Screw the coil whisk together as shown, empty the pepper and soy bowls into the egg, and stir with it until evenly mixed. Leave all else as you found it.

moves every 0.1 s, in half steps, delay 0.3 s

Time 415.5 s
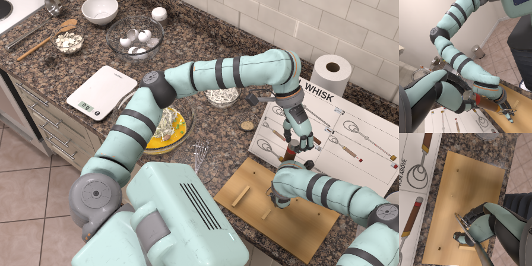C554 R550785405477564573518577439025t516523605i517563607m505559608e589700337 L553719401499600502438497579019t513476604i518444605m503445605e472696424

L497496498
hold
L498496496
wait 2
R499496497510500503500t500502500i500496500m500498500
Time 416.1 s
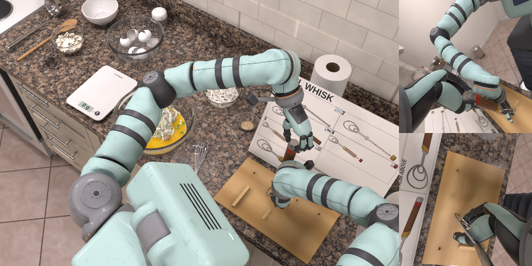C554 R550785405477564573518577439025t516523605i517563607m505559608e588700337 L553719401499600502438497579019t512476604i517444605m503445605e472696424

R500496500518502506500t500501500i500500501m500499500
R498494499521502508500t500499500i500501500m500501500 L499496497
R499492497524500507500t500498500i500500499m500502499
R500492496524500507500t500498500i500500499m500502499
R500492496523500509500t500497500i500500499m500503500
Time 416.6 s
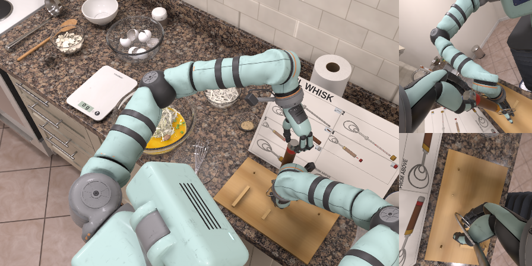C554 R550785406476559577516581443027t515522605i518565607m505559608e590700336 L553719401499600502438498579019t512476604i517444605m503445605e472696424

R500492496523500509500t499491500i500502499m500509499
R501492494524500507500t498484499i499505498m499514497
R501494494522500506500t498477498i499510498m499517497
R500496493521500508500t498478498i500512499m499511499
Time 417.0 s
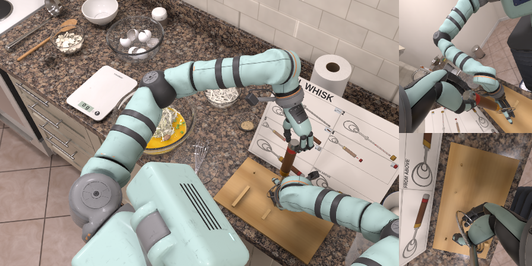C554 R550783406473544586512590457033t515520605i518570606m505562607e595704330 L553719400499600502438498579019t512476604i517444605m503445605e472696424

R502498492523502509500i500507500
R501498491524502507500t499490498i501501500m500501500
R501498491522500506500t499494499i500497501m500499500
R502498489518500506500
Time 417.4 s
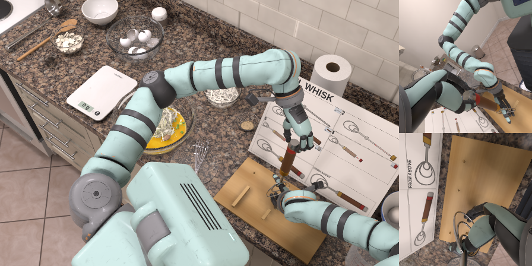C554 R550782405472528592507596473065t513501604i517579605m504578605e600712323 L553719401499600502438498579019t512476604i517445605m503445605e472696424

R503498488516500505500t499499500
R501498487513500505500t500501500i500499500
R502496489508500502500t501505501
Rt501515502i500493501m500496500
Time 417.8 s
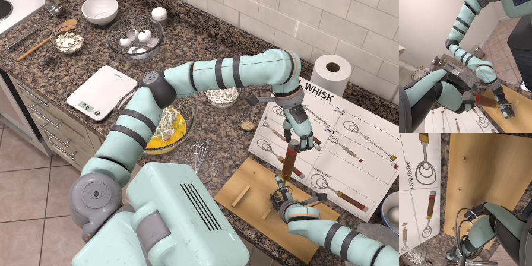C554 R551782404471514595502599486074t512493603i518580605m504579605e602723314 L553719400499600502438498579019t513476604i517445605m503446605e472696424

Rt502525502i500487501m500493500
Rt501526500i500485500m500492500
Rt500495499i500505499m500503500
Rt500489499i500507499m500506500
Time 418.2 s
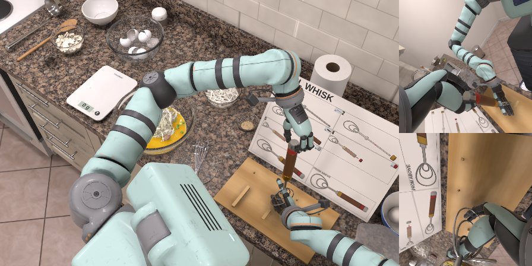C554 R551781402471506596500600494067t512498604i518578606m504578605e603727309 L553719400499600502438498579019t513477605i517445605m503446605e472696424

Rt501486498i500509499
Rt500493499i500504500
Rt500499500i499500500
Ri500498500
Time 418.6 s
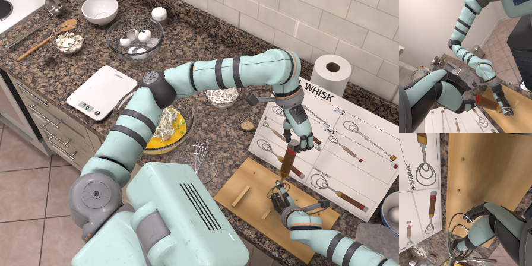C554 R551782402471506596500600494058t512505605i518576606m504576605e603727309 L553719401499600502438498579019t513476605i517445605m503446605e472696424

hold
Rt500501500
R498498496
R499500490 L496496500
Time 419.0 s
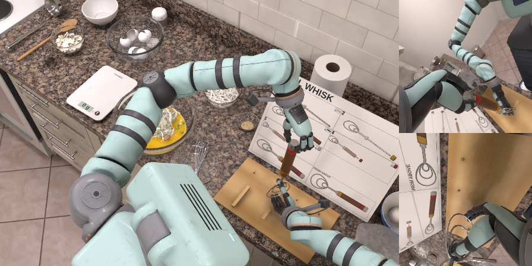C554 R551782402471506596500600494067t512499605i517579605m504579605e603727309 L553719400499600502438497579019t513476605i517445605m503446605e472696424

R503498483 L494496503
R507496476 L490496510
R507496472 L485496521
R505496471 L478496534
R503496474 L470494543
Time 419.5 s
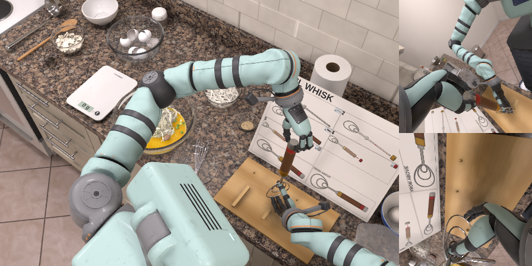C554 R551782401471506596500600494066t512500605i518578605m504579605e604728307 L553719401499600502438497579019t513476605i517445605m503446605e472696424

R504496481 L467494548
R503496488 L469496549
R501496491 L474496540
L480496526
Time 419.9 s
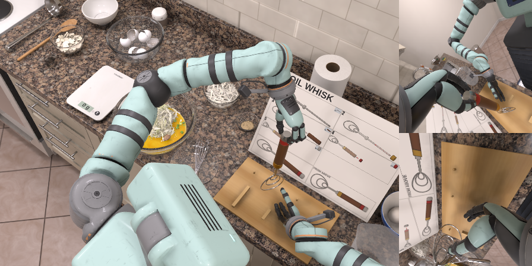C554 R554782395471506596500600494066t512500605i518578605m504579605e606727302 L548719408499600502438498579019t513476605i517445605m503446605e467696426

L490496510
hold
hold
hold
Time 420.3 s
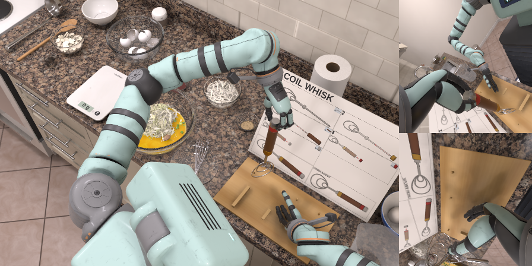C554 R554781393471506596500600494066t512500605i518578605m504579605e606727300 L543719417499600502438498579019t513476604i517445605m503446605e463697427

hold
hold
hold
hold
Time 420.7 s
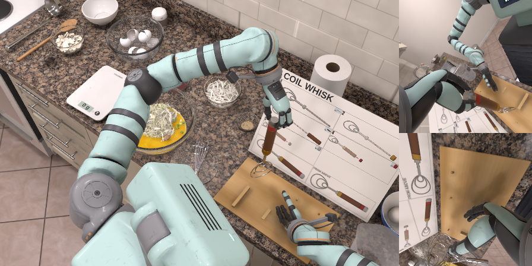C554 R554781393471506596500600494066t512500605i518578605m504579605e606727300 L543719418499600502438497579019t513476605i517445605m503446605e463697427

R498496496501500503500
R485496494496504519500
R463492488486510545500
R439482481476518576500
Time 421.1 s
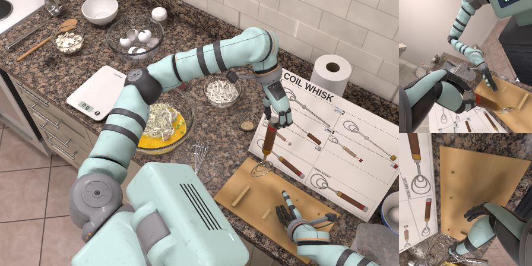C554 R554781393471506596500600494066t512500605i518578605m504579605e606727300 L543719418499600502438497579019t513476604i517445605m503446605e463697427

R417464475464526609500
R402438473452532639500 Lt500486495m501504498
R401408475439536661500
R413378482428536680500
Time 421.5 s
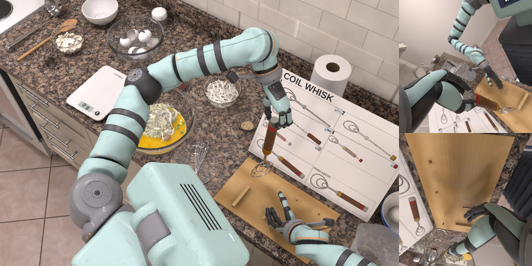C554 R547780391477506597466593486066t512500605i518578605m504579605e606728299 L543719418499600502438497579019t513476605i517445605m503446605e463697427

R440356493420534694500e500502500
R476346505416532701500e501500503
R517356519417530699500e501500503
R556382528422528693500e498508496
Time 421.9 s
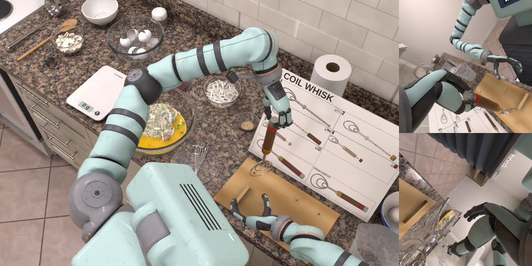C554 R529765386485526595402512482066t512500605i518578605m504579605e605731297 L543719418499600502438498579019t512476604i517445605m503445605e463697427

R580420530431530682500e495518493
R588462524441532665500e492520493
R581496515452532639500e494518494
R566516506462530610500e495514497
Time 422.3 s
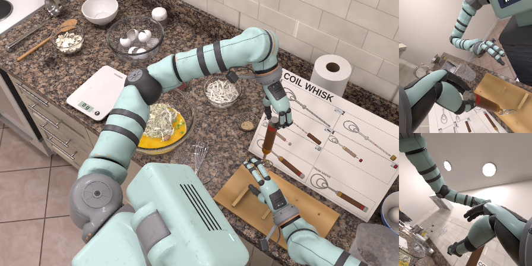C554 R529732389447535577501409542066t512500605i518579605m504579605e606731296 L543719418499600502438498579019t512476604i517445605m504445605e463697427

R546522501472524581500e496510500
R524514498483516548500e496506502 Lt502486496
R508506498493508519500
R501500498
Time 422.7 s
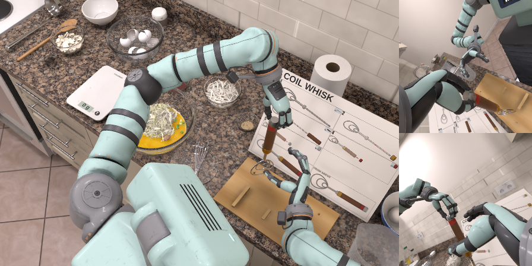C554 R547729393444503583581480556066t512500605i518578605m504579605e605733294 L543719418499600502438497579019t512476604i517445605m504445605e463697427

hold
hold
hold
R493496528500496500500t500501500i500498500m500498500
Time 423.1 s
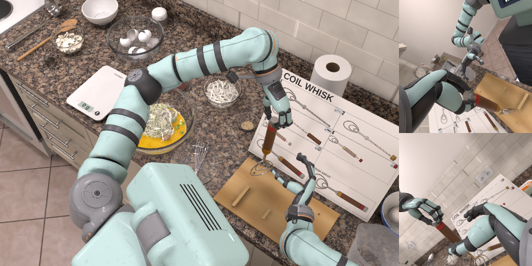C554 R550731393450498586586502551066t512500605i518578605m504579605e605734294 L543719418499600502438497579019t512476604i517445605m504445605e463697427

R488496560501490498500t500504500i500496500
R487496571503490499500t501519500i499488501m500494500
R483496569503492499500t500503500i500497500m500499500
R478496561501492498500t500498500i500501500m500499500
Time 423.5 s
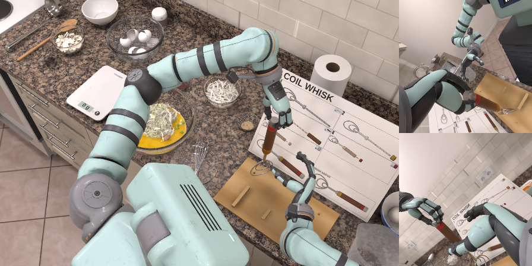C554 R550731396449498586586502551066t512500605i518578605m504579605e604734297 L543719418499600502438497579019t512476604i517445605m504445605e463697427

R475494555500494500500
R472494548i500503500
R467494545500498500500
R465492544
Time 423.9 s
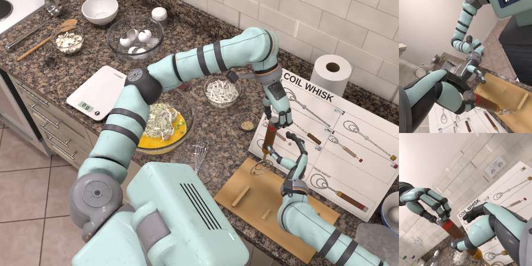C554 R547731411443497582582501557054t513507605i518572606m504575605e601734308 L543719418499600502438497579019t512476604i517445605m504445605e463697427

R467494541
R471494530
R480496518
R489496507
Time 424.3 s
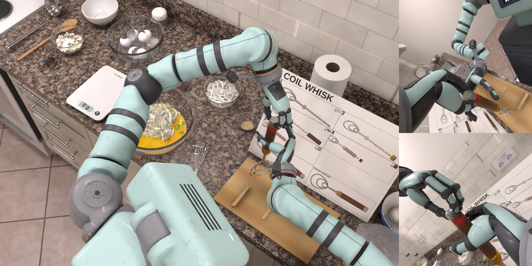C554 R540730422441496581581501559060t513503605i518575606m504575605e595734319 L543719418499600502438497579019t512476604i517445605m504445605e463697427

hold
hold
Lt503486496
hold
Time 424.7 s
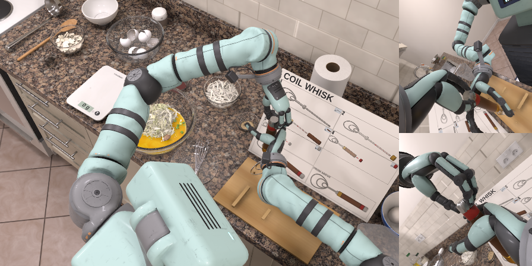C554 R536730427441496581581501559060t513503605i518575606m504575605e591734325 L543719418499600502438498579019t512476604i517445605m504445605e463697427

hold
hold
hold
Ri500490500m500490500
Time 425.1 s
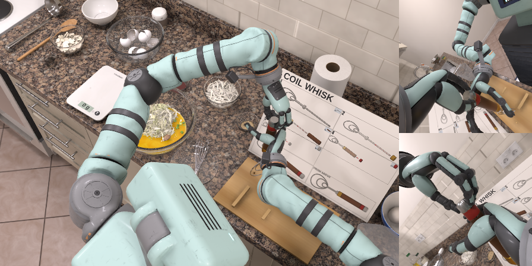C554 R536730427441497581581501559060t513503605i518575606m504575605e591734325 L543719418499600502438497579019t513476604i517445605m504445605e463697427

Ri501484501m499486502
Ri501480499m500481497
Ri501479496m500480494
Ri499480494m501481492
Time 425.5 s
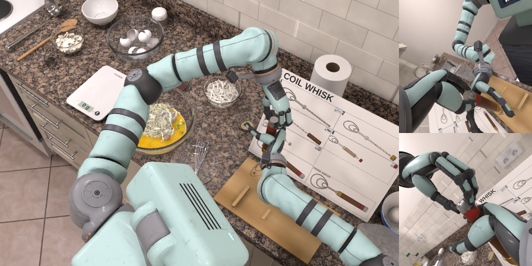C554 R536730427441497581581501559058t513503605i518574606m504574605e591734325 L543719418499600502438498579019t513477604i517445605m504446605e463697427

Ri498481492m501482490 Lt500486496
Ri498482490m501484489
Ri499485490m500485488
Ri499490491m500487486
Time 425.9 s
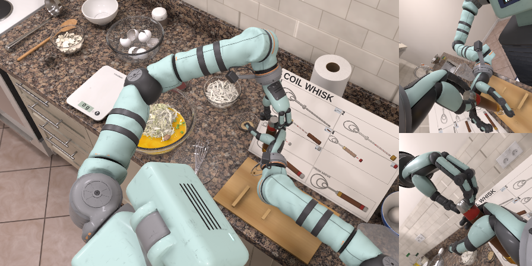C554 R536730427441497581581501559034t513503605i519549603m504550601e591734325 L543719418499600502438498579019t513477604i517445605m504446605e463697427

Ri499494492m500489485
Ri499495493m500491486
Ri499497493m500495488
Ri500498494m500498491
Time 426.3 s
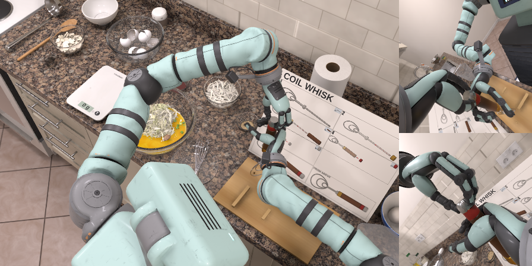C554 R536730427441497581581501559015t513503605i517529591m504531587e591734325 L543719418499600502438498579019t513477604i517445605m504446605e463697427

Ri500499495m500501493
Ri501500495m500502494
Ri501501495m500502494
Rm500503495
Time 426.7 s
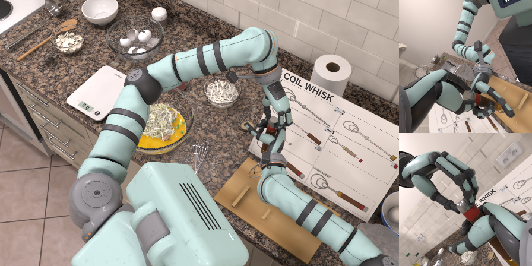C554 R536730427441497581581501559009t513502605i515525583m504523571e591734325 L543719418499600502438498579019t513477604i517445605m504446605e463697427

Ri500501495m500503495
Ri499500494m500503495
Ri498500493m500504495
Ri498500492m501504495
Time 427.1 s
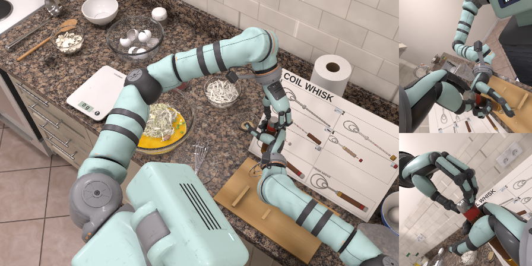C554 R536730427441497581581501559010t513503605i516525577m504526563e591734325 L543719418499600502438498579019t513477604i517445605m504446605e463697427

Ri498500492m501504496
Ri500500492m501504496
Ri502500492m500504496
Ri503501493m500504496
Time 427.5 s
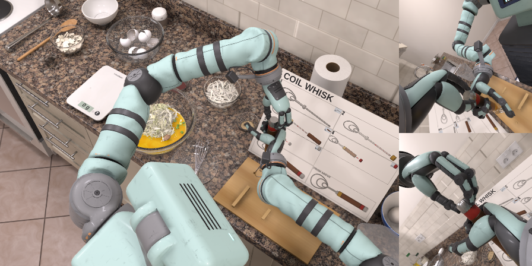C554 R536730427441497581581501559012t513503605i515526569m504529558e591734325 L543719418499600502438498579019t513477604i517445605m504446604e463697427

Ri504502494 Lt500485496i500511497
Ri503503495m499505497 Lt500483495i500512496
Rt501505500i501503496 Lt500480493i499514495m500505498
Rt502518500i500503496 Lm500506498
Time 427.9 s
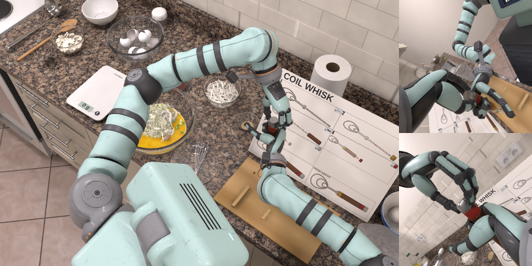C554 R536730427441496581581501559013t513503605i516527562m505530557e591734325 L543719418499600502438498579019t513477604i517445605m504446604e463697427

Rt503532499m500505497
Rt504535496m501505497
Rt505536489m501505496
Rt505529487m502504496
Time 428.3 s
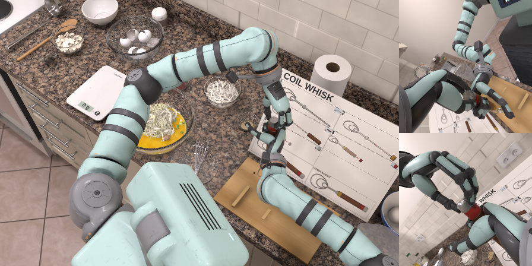C554 R536730427441497581581501559010t513507605i518530559m504531557e591734325 L543719418499600502438498579018t513476604i517445605m503445604e463697427

Rt504522487i500501497m502504495
Rt503517488
Rm500503494
Rm499503494
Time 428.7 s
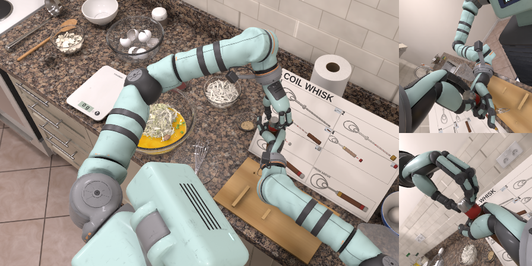C554 R535730427441497581581501559000t518544599i518532559m505532557e591734325 L543719418499600502438498579018t512476604i517445605m503445605e463697427

hold
hold
Lt501489497i500509498m501504499
Lt500498500i500502500m500501500
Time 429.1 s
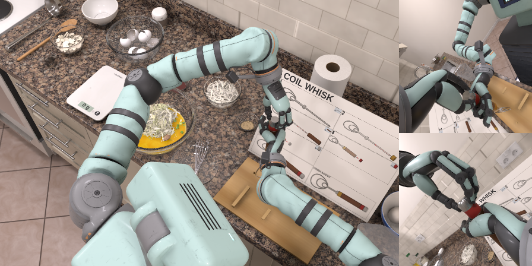C554 R535730427441497581581501559000t517550594i519532559m505531556e591734325 L543719418499600502438498579018t512476604i517445605m503445605e463697427

Lt500501500i500499500m500499500
Lt500501500i500499500m500499500
Lt500502500i500498500m500498500
Lt500502500i500498500m500498500
Lt500508500i500493500m500492500
Lt501509500i500492500m501490500
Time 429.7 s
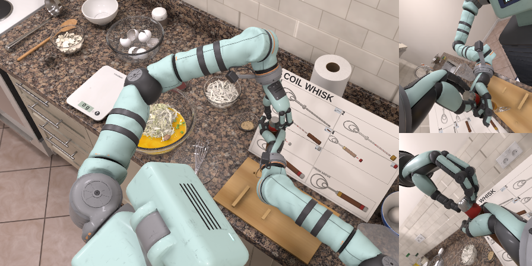C554 R536730427441496581581501559000t517550594i519532559m505531555e591734325 L543719418499600502438498579022t512477604i517442606m503443605e463697427

Li501494500m501490500
Lm501497500
Lm500501500
hold
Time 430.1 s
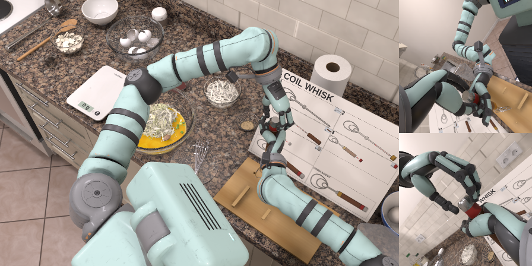C554 R536730427441496581581501559000t517550594i519532559m505531555e591734325 L543719418499600502438497579037t512484604i517435606m503435605e463697427

L499490497
L499472497
L496460500497496501500
L485462505493488500500
L471470513488476497500
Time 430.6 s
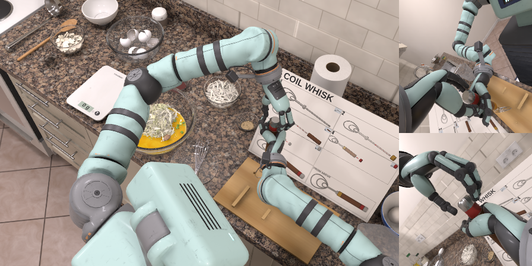C554 R536730427441496581581501559000t517550594i519532559m505531555e591734325 L543718418499600502438497579041t512487604i518434606m503434605e463696427

L455482525480462495500
R498496496499498497500 L445494531474450494500
R498494492498490496500 L443502530471446495500
R499492486497484494500 L448508525471446495500
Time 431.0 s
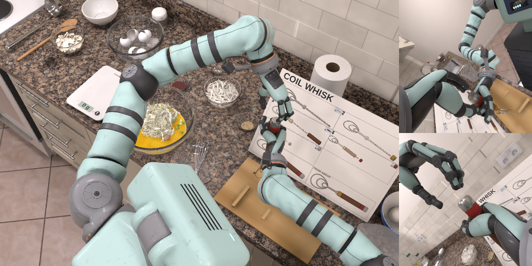C554 R536730427441496581581501559000t517550594i519532559m505531555e591734325 L540711420499600497431502572041t513487604i518434606m503434605e459693428

R504492481497480494500 L458514520469446494500
R505492480496480495500 L467520513469446494500
R504494481495480493500 L472526509471446495500
R503492483495480493500 L473528507471444495500
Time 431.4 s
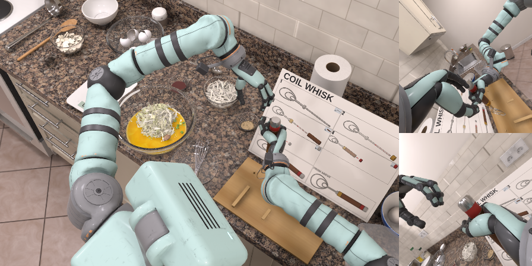C554 R535730426437498578578500563000t517550594i519532559m505531555e594732323 L530711425507598480411516542041t513487604i518434606m503434605e438698430

R501492482497480494500e519458490 L474528508472444493500
R501492482497480494500e518450492 L473530507470446492500
R502492485494482494500e516452493 L474530505470446492500
R503492483494482494500e513456494 L475530504471444495500
